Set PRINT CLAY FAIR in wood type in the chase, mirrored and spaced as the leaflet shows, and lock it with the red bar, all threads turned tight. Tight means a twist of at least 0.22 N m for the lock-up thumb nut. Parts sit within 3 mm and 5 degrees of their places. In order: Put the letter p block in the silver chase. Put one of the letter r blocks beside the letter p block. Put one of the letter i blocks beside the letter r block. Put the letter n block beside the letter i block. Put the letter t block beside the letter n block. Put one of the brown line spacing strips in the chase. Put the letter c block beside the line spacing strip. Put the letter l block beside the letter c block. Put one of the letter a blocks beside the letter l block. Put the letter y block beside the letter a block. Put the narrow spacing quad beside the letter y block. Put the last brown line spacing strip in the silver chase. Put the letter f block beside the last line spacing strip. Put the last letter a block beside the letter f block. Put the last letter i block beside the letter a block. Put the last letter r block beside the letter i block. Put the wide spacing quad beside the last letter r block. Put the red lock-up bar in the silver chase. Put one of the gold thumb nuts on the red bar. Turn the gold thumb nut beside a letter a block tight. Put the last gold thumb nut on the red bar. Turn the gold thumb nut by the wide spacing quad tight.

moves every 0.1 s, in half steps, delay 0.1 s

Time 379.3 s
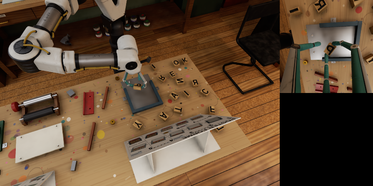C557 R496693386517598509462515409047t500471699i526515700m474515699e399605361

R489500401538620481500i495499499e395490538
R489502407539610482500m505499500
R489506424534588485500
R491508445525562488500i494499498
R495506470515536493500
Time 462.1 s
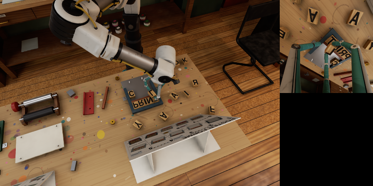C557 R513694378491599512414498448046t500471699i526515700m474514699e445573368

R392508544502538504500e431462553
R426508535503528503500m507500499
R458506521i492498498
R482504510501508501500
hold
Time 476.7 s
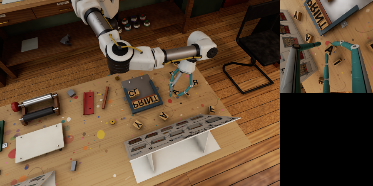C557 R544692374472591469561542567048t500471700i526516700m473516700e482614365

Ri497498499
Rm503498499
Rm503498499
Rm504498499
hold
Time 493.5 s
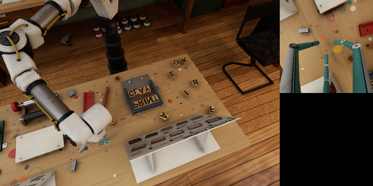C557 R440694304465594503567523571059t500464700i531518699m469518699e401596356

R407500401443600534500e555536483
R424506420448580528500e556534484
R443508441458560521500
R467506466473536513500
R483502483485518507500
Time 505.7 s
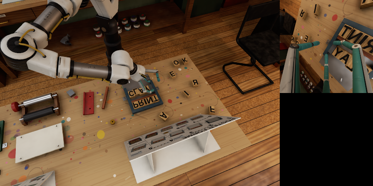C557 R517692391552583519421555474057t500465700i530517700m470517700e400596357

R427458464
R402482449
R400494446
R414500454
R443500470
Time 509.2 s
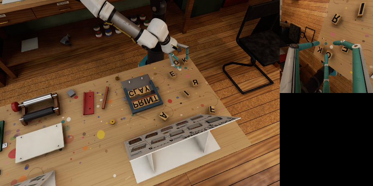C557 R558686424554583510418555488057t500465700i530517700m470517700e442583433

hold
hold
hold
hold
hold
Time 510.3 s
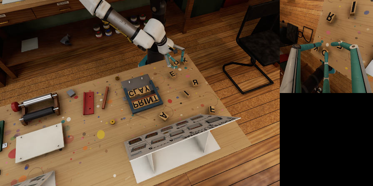C557 R548686420550586510414550490021t500481697i514508696m486508696e438578439

R358508440501512523500t500495502i507504503m493504503e462472555
R355506437499512524500
R355506437501512523500
R354506439501512525500
R355508437499512524500
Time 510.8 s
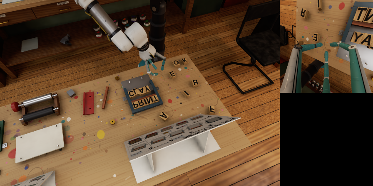C557 R518689407536593506407536498033t500477699i520511699m480511699e432572449

R355508437499512524500
R355508437499512524500e493496513
R355506437499512524500
R355506437498512526500
R357508439496512524500
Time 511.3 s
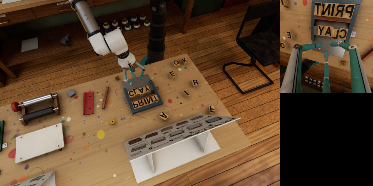C557 R487691393521598504402521506033t500477699i520511699m480512699e430569453

R358510437496512524500
R360512439496512524500
R368516441495512523500
R383520449495510520500
R414518463496508516500
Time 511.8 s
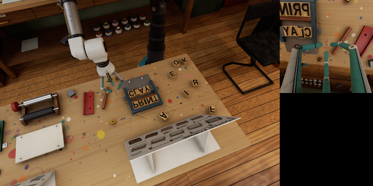C557 R458694381506600501401506514033t500477699i520511699m480512699e432569451

R443516476497506511500
R473508488
hold
R497500500
hold
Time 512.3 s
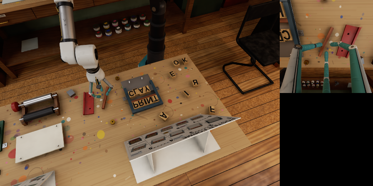C557 R447697376500600500402500517033t500477699i520511699m480512699e433570449

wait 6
R503496503
R504496501
hold
hold
hold
R503496503500496500500
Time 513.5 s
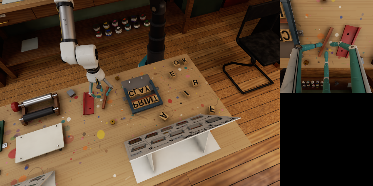C557 R447697376500600500402500517033t500477699i520511699m480512699e433570448

R504498501500492500500
R507504501500488500500
R508514500500484500500
R507530501500486500500e502536483
R504540501500488500500t500503500i498499500m502499500
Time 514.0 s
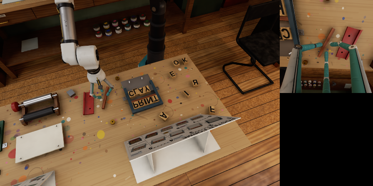C557 R448699376500600500400500510033t500477699i520511699m480512699e433572447

R504540501t500505500i496498500m504498500
R501532501t500505500i496498500m504498500
Rt500505500i496498500m504497500
Rt500503499i496498499m504497499
R503496503t500513496i483490494m517490494
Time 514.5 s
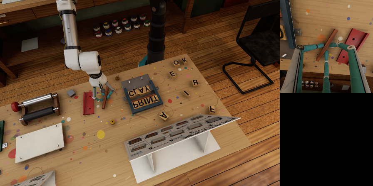C557 R449706376500600500400500507020t500484699i514509699m486508699e434576445

R502488504t500503499i497498499m503498499
R502468504t500510497i493494497m507494497
R501448501t500515495i492490496m508490496
R503442503t500513496i495491497m505491497
R503448503t500509497i500493499m501493499
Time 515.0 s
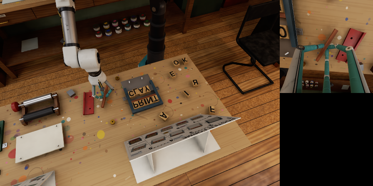C557 R449700376500600500400500507008t500485699i506506697m494506697e433573448

R500464503t500507498i504495501m496495500
R501478501t500505498i507497501m494496501
Rt500504499i502499500m498499500
Rt500503499
Rt500507498i493496497m506497497
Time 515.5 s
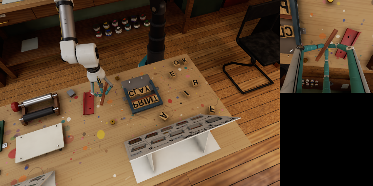C557 R449695376500600500400500507013t500484699i510507698m491507698e432570449

Rt500511497i489493496m511493496
Rt500512496i490492496m510492496
Rt500512496i495493497m505492497
R507496504500502500500t500507498i499496499m501496499
R514496508500508500500t500505499i501497500m499497500
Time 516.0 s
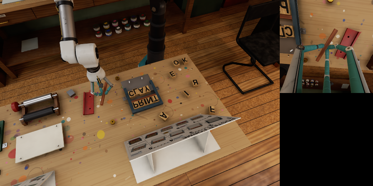C557 R449695376500600500400500507008t500485698i506506696m495506696e432570449

R534494519500524500500t500504499i502498500m498498500
R563496532500546500500t500504499i503498501m497498501
R596496547500570500500t500503499i503499501m496499501e521474484
R625496560500588500500e529470475
R643496570500602500500t500502500m499498500e539466468
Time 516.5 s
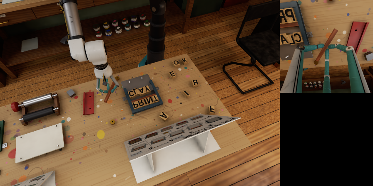C557 R462695382500600500408500540012t500485699i508507698m492507698e435565448

R652498575500608500500i500499500e547468459
R646504572501604499500t500503499i499498499m502498499e550478453
R632508564501594499500t500505499i500498500m500498500e545492452
R603510551501576499500t500504499i502498500m499498500
R569508535501552499500i502499501m498498501
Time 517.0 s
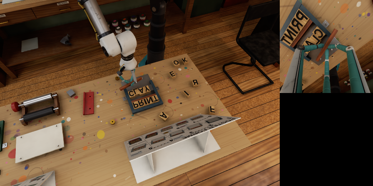C557 R490696395500600500454500589012t500485699i508507698m492507698e444559440

R537506522501530499500t500502500i503499501m498499501
R517502511m497499501
Ri502499500
Rt500502499i502500500m498499500
Rt500501499m499500500
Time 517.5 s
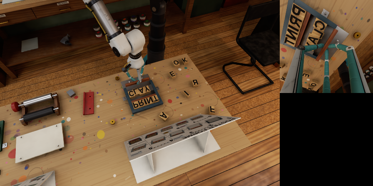C557 R495697397501600500466500594015t500485700i511508699m489508699e446560438

hold
Rt500501500
R500498503499500501500t500503500i496498499m503498499
Rt500505499i494497498m505497498
Rt500503499i497498499m503498499
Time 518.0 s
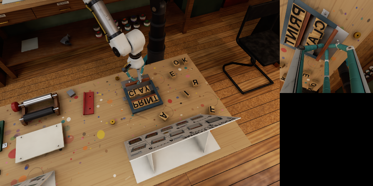C557 R495697397500600500466500594013t500485700i509508698m491508698e446560438

Ri500499500m501499500
Ri502499501m499499501
hold
Rt500502500m498499500
Rt500501500i502499500
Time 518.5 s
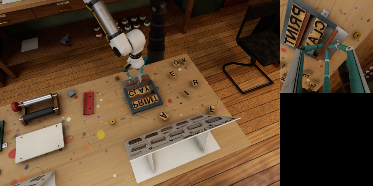C557 R495697397500600500466500594014t500485700i510508699m491508699e446559438

R500498503497500503500
R502500504494500506500
R503506506492500509500m499499500
R506512506489498512500
R503518506490498510500
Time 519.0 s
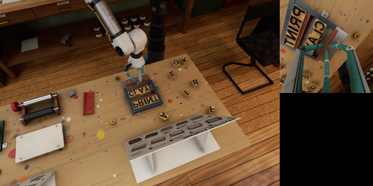C557 R494698398496600496465502594015t500485700i511508699m489508699e448559436

R503518503i501499500
R503514503
R504506504499500501500
R506502506
R506500506
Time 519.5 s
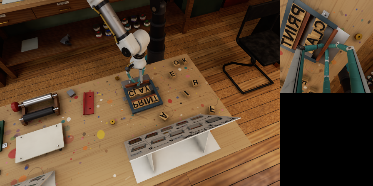C557 R495701397493600493465504593016t500485700i512508699m489508699e450561434

R504500504501500499500
R502502504501500496500
R499504504504500490500
R497508503505500486500
R497508500505500483500
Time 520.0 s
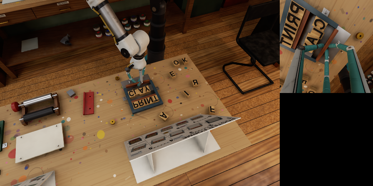C557 R495702398497600496465503594016t500485700i512508699m489508699e449561434

R496508499504500484500
R497508500
R499506501501500493500
R499504501
R499502501
